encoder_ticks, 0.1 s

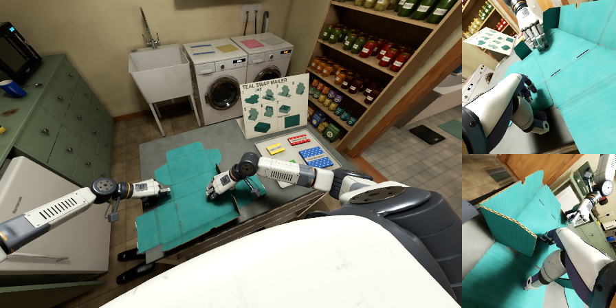R joints 20 44 -52 110 64 -53 -53, 397 -104 16, 18 2 -98, -3 100 1, 96, tips 15 -12 123, 21 100 125, 4 107 125, -12 106 121, -27 102 103. L joints 62 47 -101 84 129 -37 -85, 480 162 9, 0 -14 -99, -3 99 -14, 29, tips 16 -16 107, 16 -78 108, 6 -43 74, -10 -40 66, -21 -39 60. Torso joints 819. Base. Head -23 53. Camera 115 -29 682, 56 -23 -79, -39 -92 0
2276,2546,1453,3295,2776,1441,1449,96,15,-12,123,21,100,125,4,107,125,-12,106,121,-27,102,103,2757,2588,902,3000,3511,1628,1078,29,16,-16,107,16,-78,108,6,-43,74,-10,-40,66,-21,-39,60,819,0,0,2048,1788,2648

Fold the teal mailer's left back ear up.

2279,2537,1442,3282,2744,1428,1463,85,15,-13,123,21,90,127,4,107,125,-12,107,121,-28,104,102,2754,2567,889,2981,3524,1641,1067,29,16,-16,107,16,-78,108,6,-43,75,-10,-41,66,-21,-39,60,819,0,0,2048,1787,2648
